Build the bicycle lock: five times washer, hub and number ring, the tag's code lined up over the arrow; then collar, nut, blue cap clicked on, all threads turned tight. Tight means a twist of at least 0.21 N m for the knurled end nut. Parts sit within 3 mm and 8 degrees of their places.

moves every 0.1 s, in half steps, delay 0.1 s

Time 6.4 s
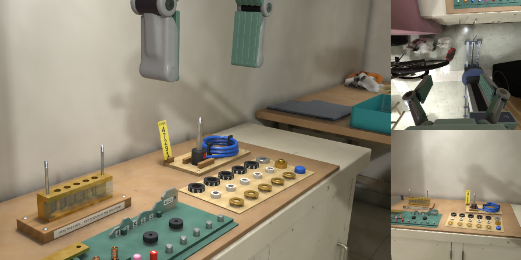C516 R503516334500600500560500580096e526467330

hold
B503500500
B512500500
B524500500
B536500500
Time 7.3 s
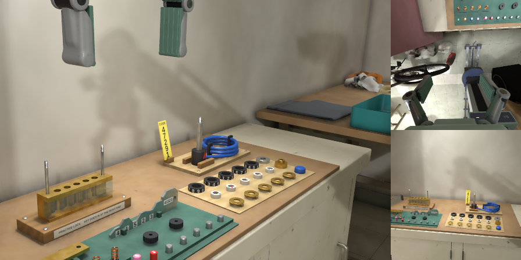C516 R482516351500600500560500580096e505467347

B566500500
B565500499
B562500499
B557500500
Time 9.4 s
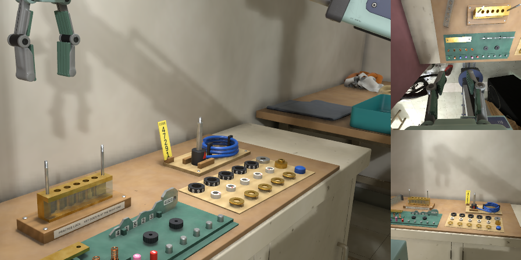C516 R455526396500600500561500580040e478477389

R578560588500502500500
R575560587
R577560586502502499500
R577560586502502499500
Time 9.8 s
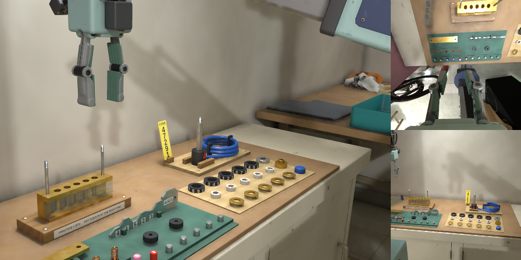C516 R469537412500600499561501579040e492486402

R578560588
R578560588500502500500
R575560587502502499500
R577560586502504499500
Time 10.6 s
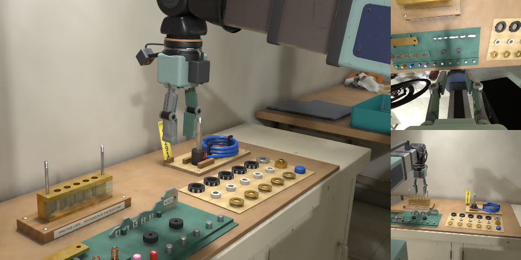C516 R498561444500600500563500578040e519507430

R575566585
R575566585502502499500
R573570581
R570574578
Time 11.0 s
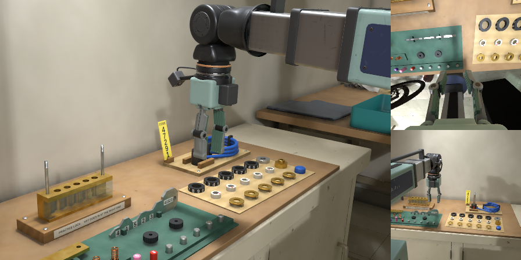C516 R512572460499600499564501577040e530517443

R563582570
R553586561
R538578544
R526560529
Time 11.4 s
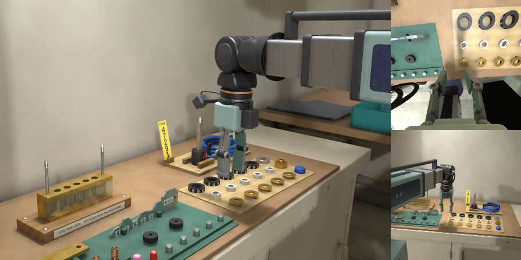C516 R522585471500600500564501577040e537526451

R514534514
R507514506
hold
hold
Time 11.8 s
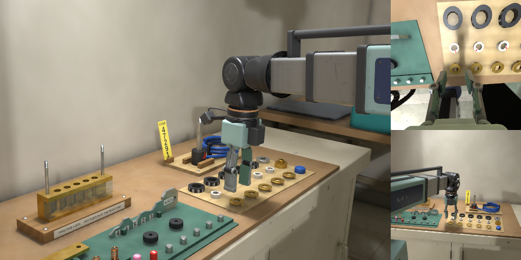C516 R525593475500600500564500577040e539533454

hold
R499508498
R499516496
R499530496
R500536496
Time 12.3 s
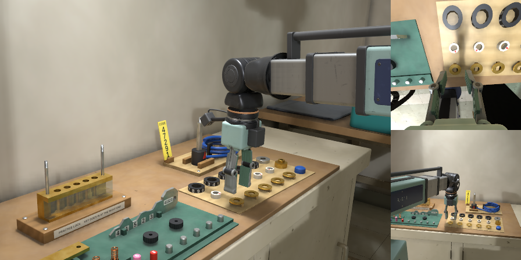C516 R525595474500600500564500577040e539535454

R501532497
R499524498
R500514500
hold
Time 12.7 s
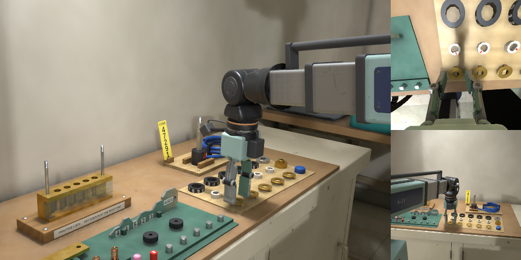C516 R525600474500600500564500577040e539539453

hold
hold
R500500500500500500483
hold
hold
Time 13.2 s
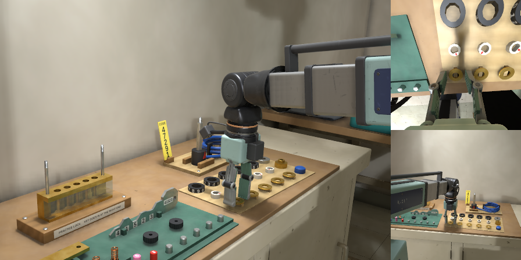C516 R525601474500600500564500577037e539540453

hold
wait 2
R500498500
R500484500500500500490
R497470503
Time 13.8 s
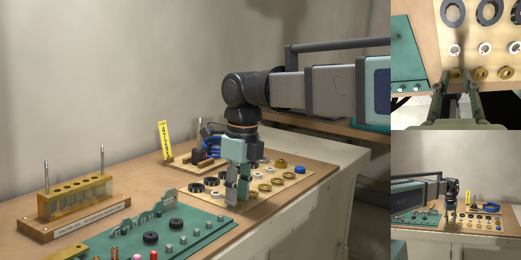C516 R525601474500600500564500577031e539540453

R490450525
R482440549
R474434578
R467436594499498498500
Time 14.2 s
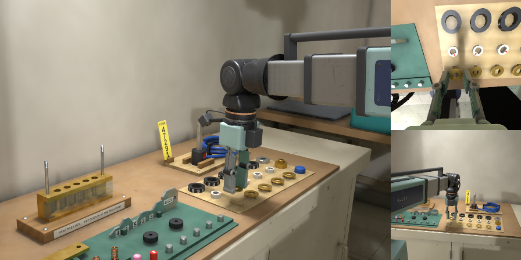C516 R523592479500600500564500577031e536531460

R464438603500496500500
R463440606500496500500
R463440606500496500500
R463440606500496500500
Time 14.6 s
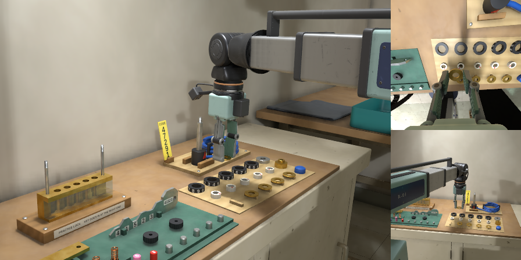C516 R517581497500600500563500578031e529522479

R461444607500496500500
R462444608500496500500
R461448607
R463452601
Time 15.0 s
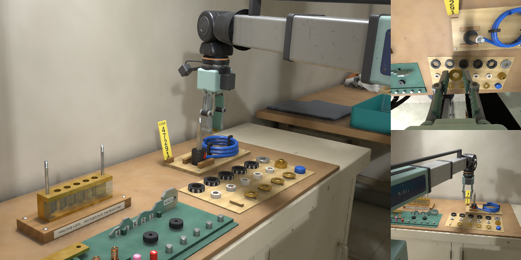C516 R510570516500600499561500579031e522513498

R470466584
R479484563
R488500537
R496510517
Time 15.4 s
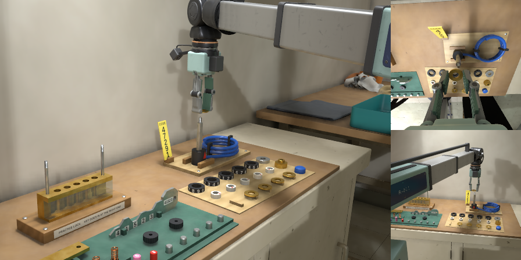C516 R505565531500600499561500580031e517509510

R500512504
R500510500
hold
hold
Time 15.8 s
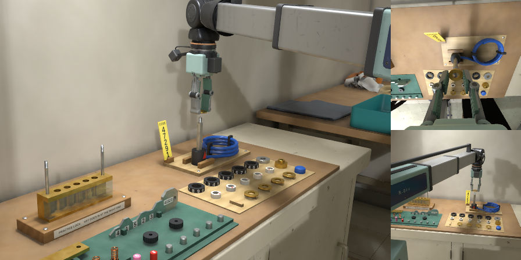C516 R505567532500600499561500580031e517511510

R500502500
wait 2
R499502498499500498500
R499506498499500496500
R499510498
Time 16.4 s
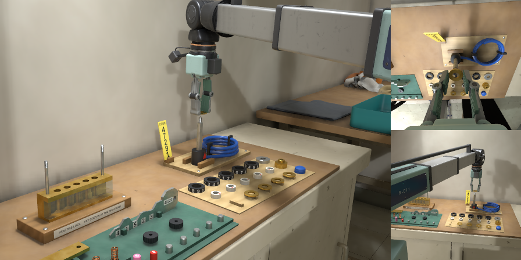C516 R505567532500600499561500580031e517511510

R500514500
R500520500
R500526500
R500524500
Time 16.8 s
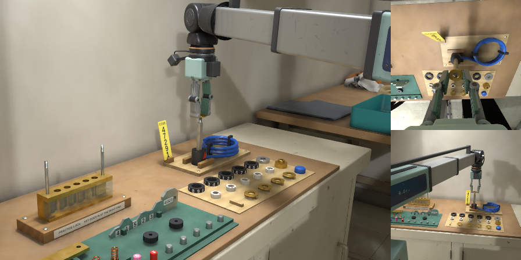C516 R505570531502600499561500580031e516514511

R500520500
R500512500
R500510500
hold
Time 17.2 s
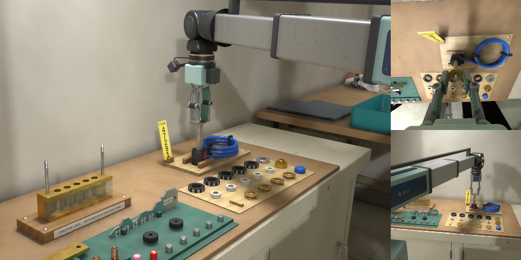C516 R505573532502600499561500580031e516517511

hold
hold
R500514500
R500530500501500502500
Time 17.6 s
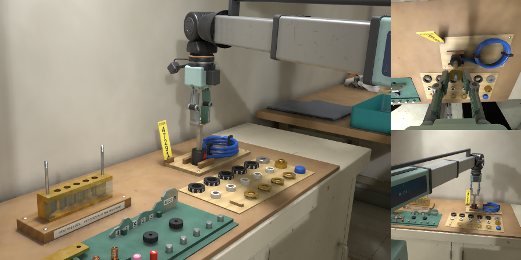C516 R505574532502600499561500580031e516518511

R500556500
R502572499501500504500
R502572499
R500560500
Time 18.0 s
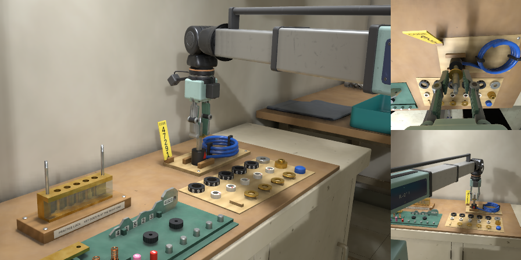C516 R505586531500600499561500580031e517527510

R500538500
R500526500
hold
hold
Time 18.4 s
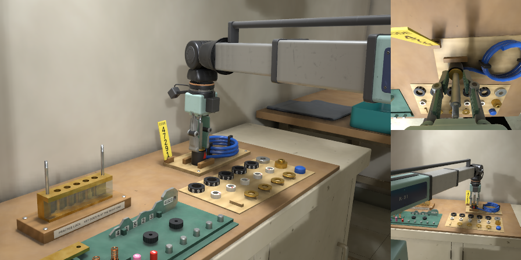C516 R505591531500600500561500580031e517532510

hold
R500502500500500500510
R500502500500500500509
hold
hold
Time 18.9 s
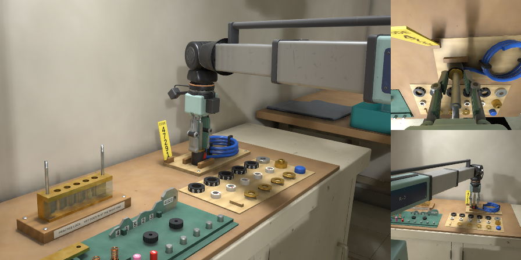C516 R505591531500600500561500580040e517533510

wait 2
R505494496
R514484491
R526480467
R537486435
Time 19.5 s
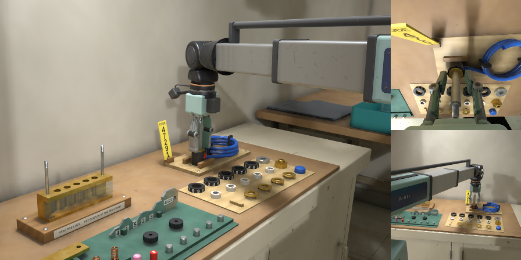C516 R506591531500600500561500580040e518532509

R538496402
R530504382
R521508373500502500500
R513512369
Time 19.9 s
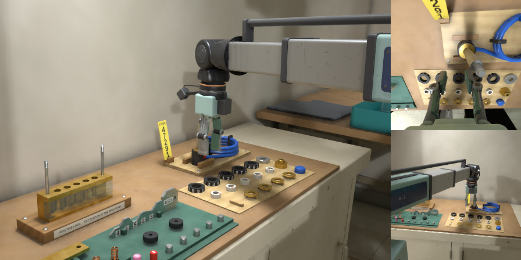C516 R512589513500600500561500580040e525531489

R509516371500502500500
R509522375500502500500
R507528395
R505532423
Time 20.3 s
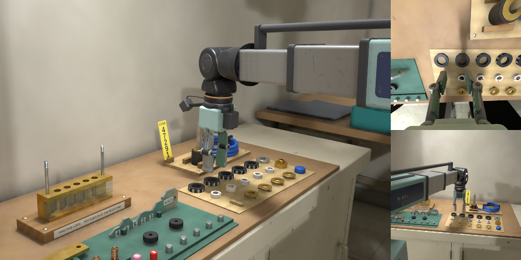C516 R514592493500600500561500579040e527532472

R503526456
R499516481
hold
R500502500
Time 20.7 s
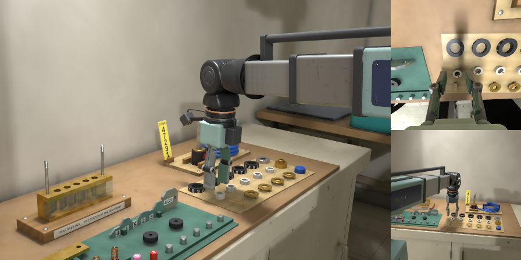C516 R514596483500600500562500579040e529536462

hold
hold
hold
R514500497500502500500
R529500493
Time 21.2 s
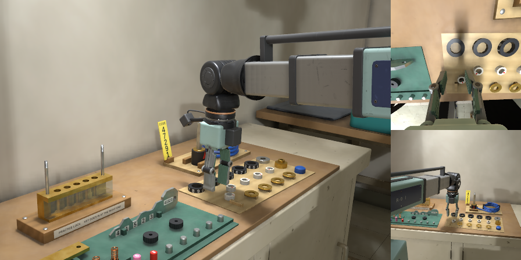C516 R514597483500600500562500579040e529536463

R540500492500504500500
R540500493
R526500495
R514500497
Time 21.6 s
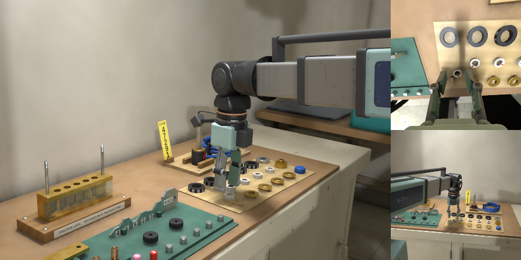C516 R521597482500600500563500577040e534536461

hold
hold
hold
R500510500
R500522500
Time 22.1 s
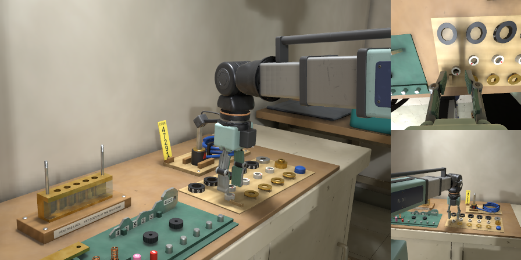C516 R522597481500600500563500577040e536536461

R501530502
R501528502
R500518500
hold
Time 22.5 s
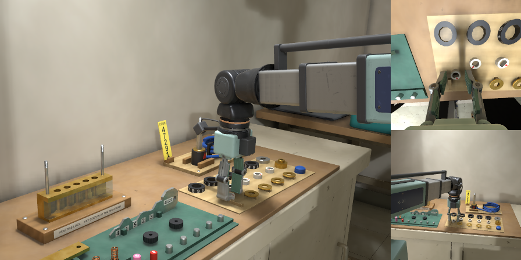C516 R522602481500600500563500577040e536541461

hold
hold
R500500500500500500473
hold
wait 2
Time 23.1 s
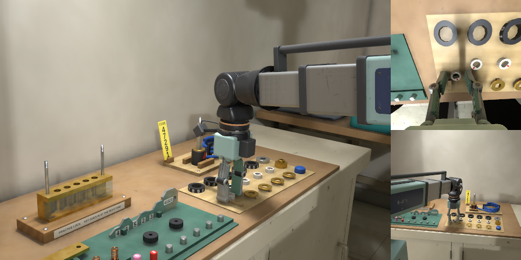C516 R522602481500600500563500577039e535541461

hold
hold
R500496500
R500484500
R498466505
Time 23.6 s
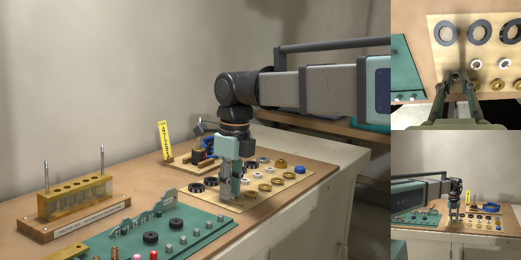C516 R522602481500600500563500577021e535541461

R491446527500502500500
R482432554500506500500
R473426581500512500500
R466426598500516500500
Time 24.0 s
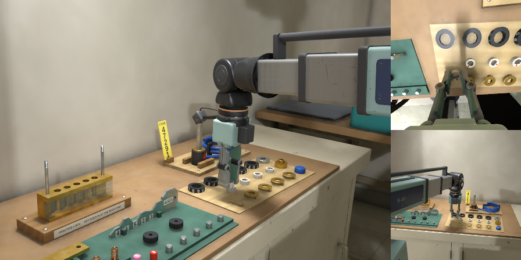C516 R520592487500600500565500576021e533531468

R463426606500520500500
R464428608500524500500
R464430608500526500500
R464432608500524500500
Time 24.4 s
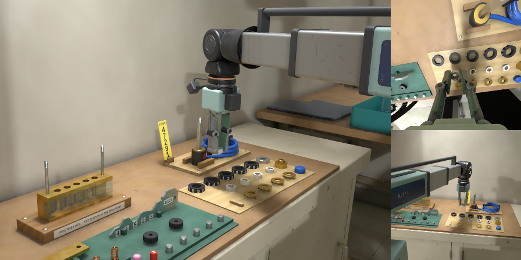C516 R514579506500600500574500567021e526520487

R462434608500520500500
R463442606500514500500
R469458589
R477478569
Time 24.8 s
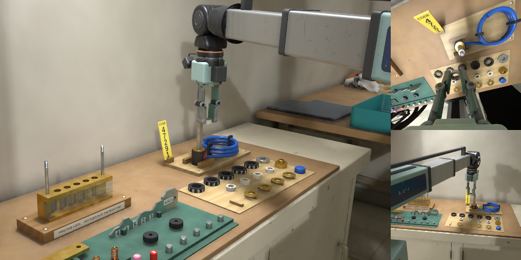C516 R508568522500600499581500559021e520512501

R487498539
R496510517
R499514503
R500510500
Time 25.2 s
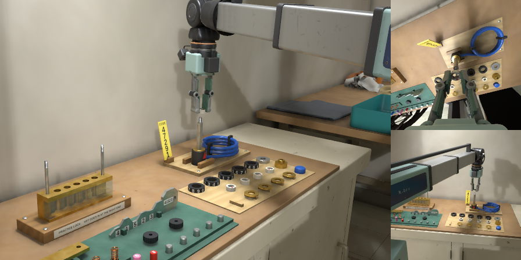C516 R505567531500600499582500558021e517511510

R500506500
hold
hold
hold
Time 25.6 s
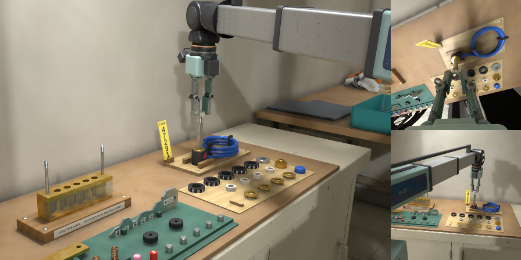C516 R505568531500600500582500558021e517512510

R500508500500502500500
R500518500
R500524500
R500524500
R500520500
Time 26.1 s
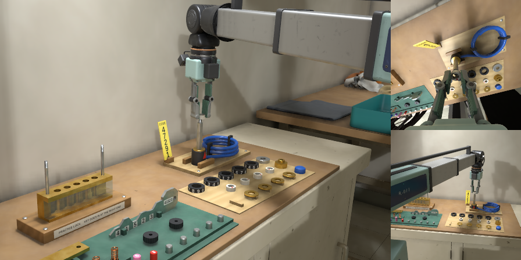C516 R505571531500600500582500557021e517515510

R500514500
R500508500
hold
hold
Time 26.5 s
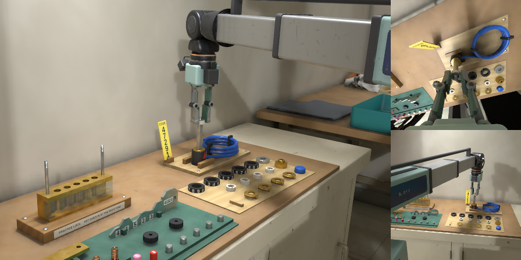C516 R505573531500600500582500557021e517516510

hold
R500514500
R500530500
R500554500
R500570500
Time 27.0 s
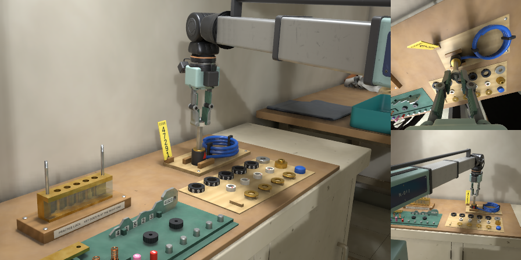C516 R505576531500600500582500557021e517521510

R500570500
R500558500
R500538500
R500524500
